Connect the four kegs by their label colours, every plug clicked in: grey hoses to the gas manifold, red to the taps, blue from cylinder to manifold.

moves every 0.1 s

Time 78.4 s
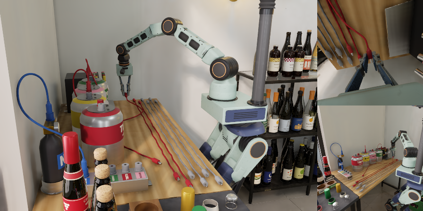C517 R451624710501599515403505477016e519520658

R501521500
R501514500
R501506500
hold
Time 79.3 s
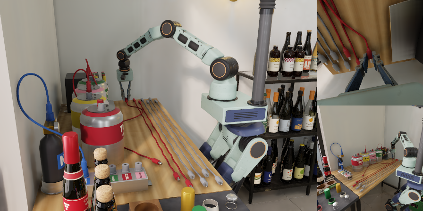C517 R451631710501599515403504475016e518523659

R495504500499490502500
R494504500498487502500
R494504501499488502500
R495503501500491502514
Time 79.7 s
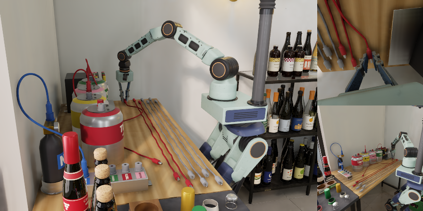C517 R449632710496599513408502460016e520524662

R498502500500495501500
hold
hold
R500499500501500501500
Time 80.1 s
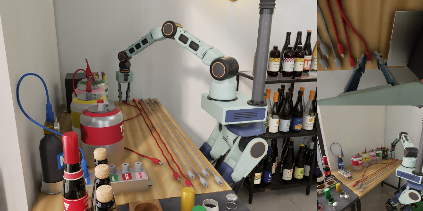C517 R448633710494599513411501455030e520524663

R500500499505500503500
R501500497510500505500
R502500495515500507500
R502500494519500509500
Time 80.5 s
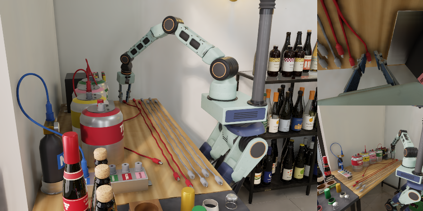C517 R448633709487595527411500454030e520517656

R502501494520500510500
R502501495518500509500
R502502495516500508500
R502503495515500507500
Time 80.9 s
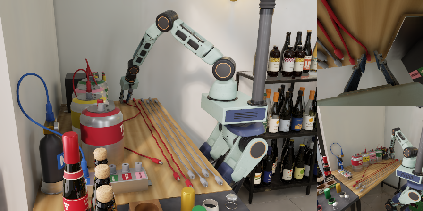C517 R450634707474582551411500454030e511513629

R501502496514500506500
R500499497514500506500
R500499498513500506500
R499498498510500504500
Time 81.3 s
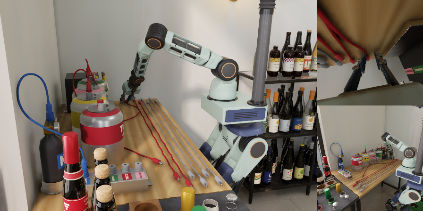C517 R450634706466568565411500454030e499531597

R499499500
hold
hold
hold
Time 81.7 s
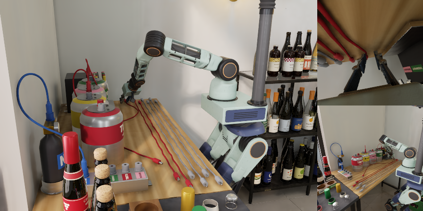C517 R450634706465564568411500454030e498536592

hold
R500496500
R500491500
R501483499500501501500
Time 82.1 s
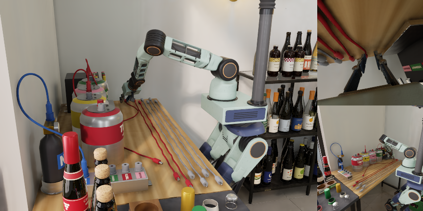C517 R450632706465564568411501454030e498534592

R501476498500503501500
R503474496500508500500
R505476494500512500500
R505485493500514500500
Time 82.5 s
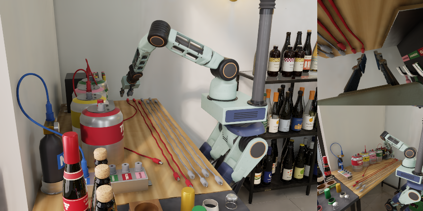C517 R451621704472564572407500464030e503524592

R506498494500514500500
R504510498500510500500
R501517501500505500500
R500516503
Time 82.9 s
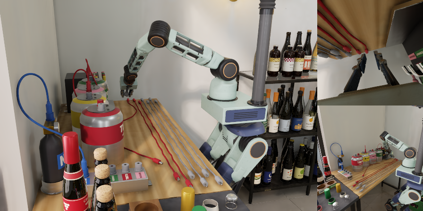C517 R453623702483564575402500478030e502526591

R500512502
R500506501
hold
hold
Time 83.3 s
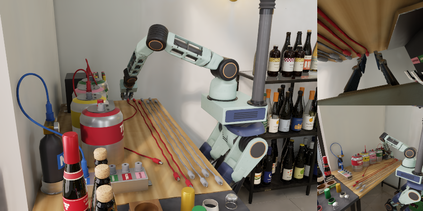C517 R453627703484564575402500479030e501529591

hold
R500501508500502500500
R500503518500505500500
R500504525500506500500
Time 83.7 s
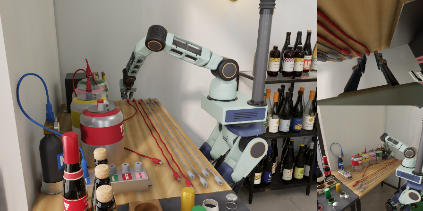C517 R453628708487564576401500483030e500530595

R500505527500507500497
R500506527500507500500
R499508524500505500500
R498510517500503500500
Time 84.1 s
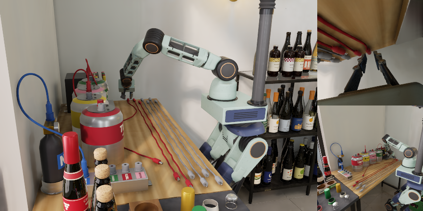C517 R453631720495564577400500493027e497534606

R497512508
R497511503
R498508501
hold
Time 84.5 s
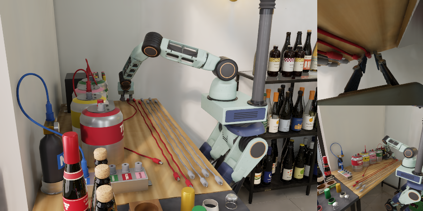C517 R452635721495564577400500493027e495538609

R499502499
hold
R499502499500500500490
R499502499500500500490
R499502499499500500490
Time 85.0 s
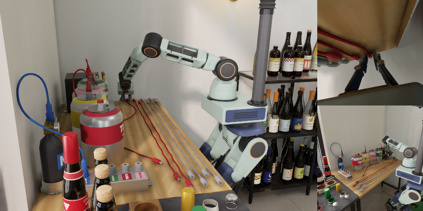C517 R451635721495564577400500493018e495539609

R500502500499500500490
R500502500500500500491
R500502500500500500491
R500502500499500500491
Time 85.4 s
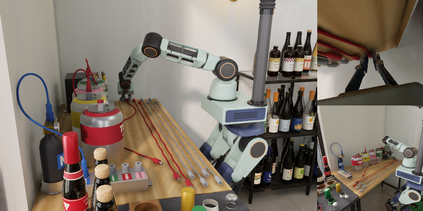C517 R451635721495564577400500494017e495539609

hold
hold
hold
R500496500
R500489499
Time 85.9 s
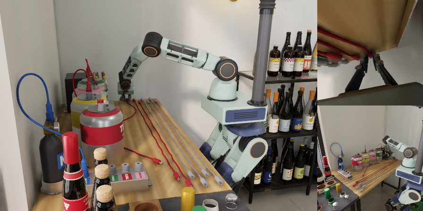C517 R451635721495564576400500493016e495538609

R500477497499501501500
R499468492496503503500
R496461484491507506500
R495456478486511510500
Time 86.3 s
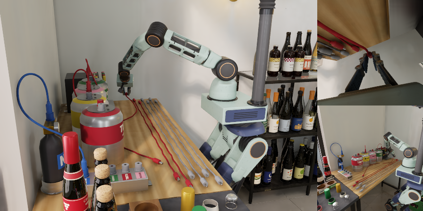C517 R450622717495569572400494499016e501524612

R495454472483513513500e533450517
R494452467480515516500e536453515
R494453464479516517500
R496454465479515518500
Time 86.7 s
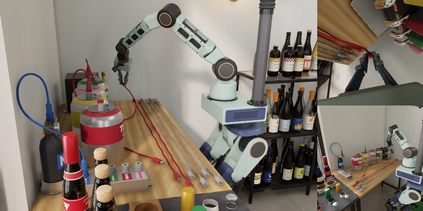C517 R448601703491585552406475524016e516503618

R497455466480515518500
R498456466481516518500
R497457465482516517500
R498458465484516517500
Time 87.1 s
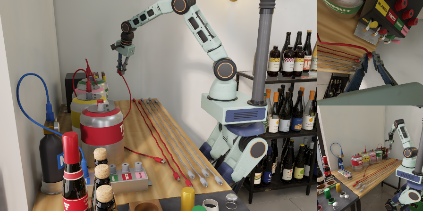C517 R447582688476592531424462553016e533490619

R497460466485516517500
R495462468485517516500
R488471478485517515500
R479480488486517515500
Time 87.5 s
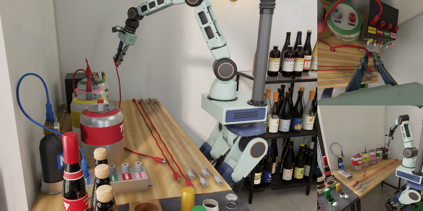C517 R444566675459589519451461578016e545483617

R469490499487517513500
R462497508487518513500
R457502513487519512500
R457503513487518512500
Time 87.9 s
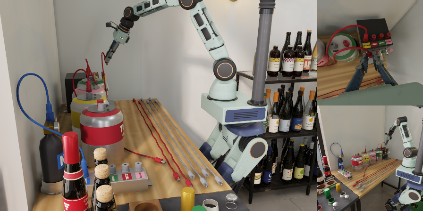C517 R429563677448584514482473595016e537487620

R457503513487518511500
R458504514487518510500e470522508
R463505512488515509500e473522508
R468507510490512508500
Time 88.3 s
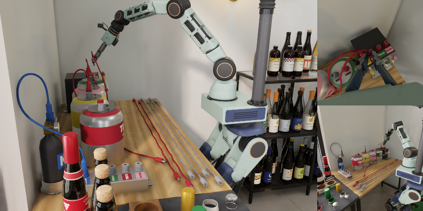C517 R410565682440579512510492599016e524497624

R478508508493509505500
R486509504496505503500
R493507502
R497504501
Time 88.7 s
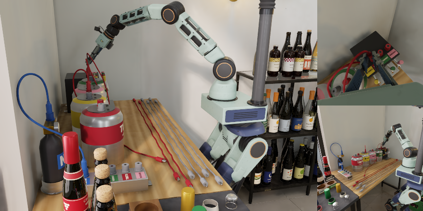C517 R403568684437577512519500598016e519502626

hold
R500501500
hold
hold
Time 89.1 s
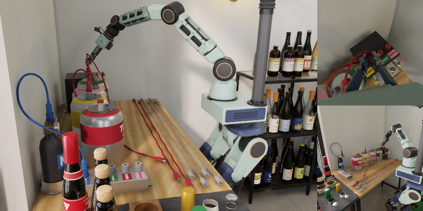C517 R403569684437577512519500598016e519502627

R500506500499500500500
R500511500
R500514500499500500500
R500512500
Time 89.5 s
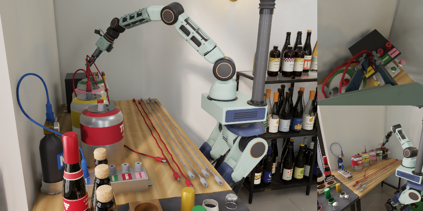C517 R403573684437577512519501598016e518503627

R501511500499500500500
R501510500
R501515500500500498500
R500523500500500495500
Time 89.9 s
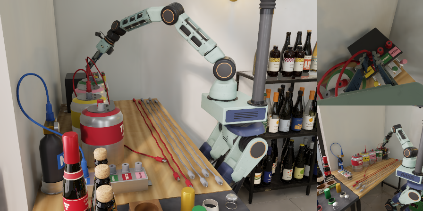C517 R403576684436576511519501598016e518504628

R501529500499500493500
R501534500498500492500
R502535500
hold
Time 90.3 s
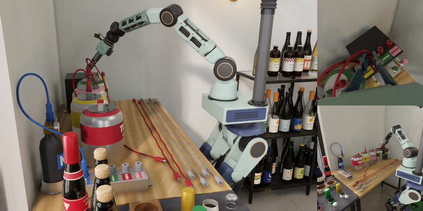C517 R403578684438577512519500598016e516505628

hold
R501516500499500496500
R500504500500500500514
R500501500
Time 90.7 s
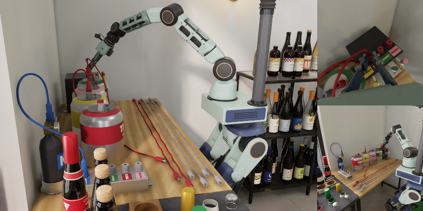C517 R403578684437577512519500598016e518504628

R500500500500500499500
hold
hold
hold
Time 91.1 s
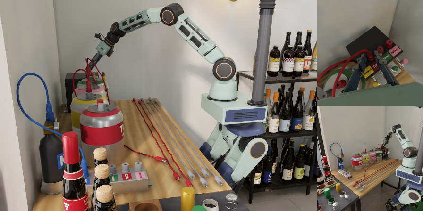C517 R403578684437577512519500598030e518504628

hold
R504498499
R510496498
R518491496499500500500
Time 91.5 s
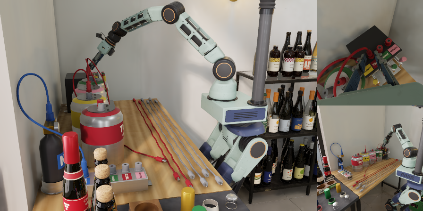C517 R406577684437577512519500598030e519502627

R527489494498500499500
R537490490496501496500
R545492485493501493500
R551496480490502491500
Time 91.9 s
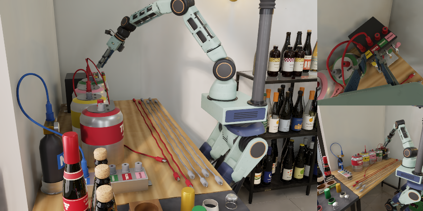C517 R423573678442581507521507598030e530493624

R557500477488502489500
R559502475486503488500
R557504473486504487500
R551507468486504487500
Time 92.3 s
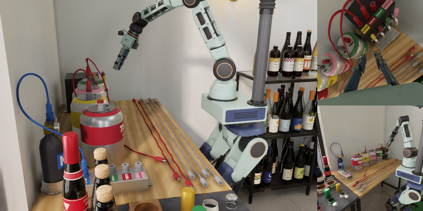C517 R448574667456590493528521594030e543485621

R542509462486504487500
R532513453486504487500
R523516446487505487500
R518518441488505487500e499499487
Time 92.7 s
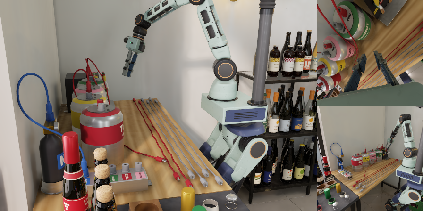C517 R462580646472593477540533586030e549482617

R516518441489505487500
R516519440489506487500
R516519439489506487500
R516519439490506487500
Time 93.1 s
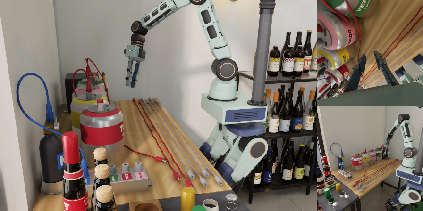C517 R469588619487593464554536576031e548482612

R517519440491506486500
R516519441491506486500
R516519441492505486500
R516520439492505486500
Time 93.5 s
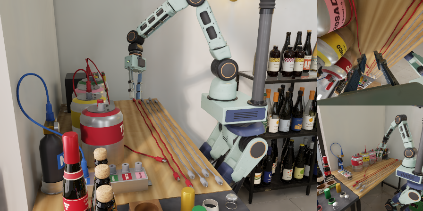C517 R476596593504589454568531566031e544483607

R517520439493505485500
R516519441493504485500
R516519440493503485500
R516520440493503484500
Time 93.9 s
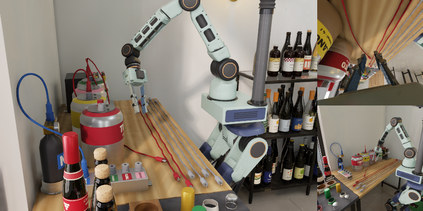C517 R484605566521581445578520560030e535489600

R516520441493503484500e475520479
R515520441493503485500
R515520441493503485500
R514523448494502486500
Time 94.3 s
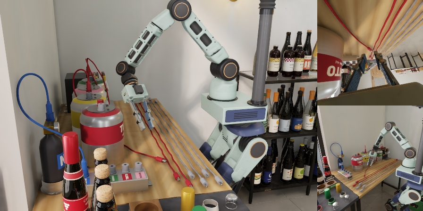C517 R491614540537568437583505555030e524499591

R512525458495502489500
R509526471496501494500
R506526482498501497500
R503520492
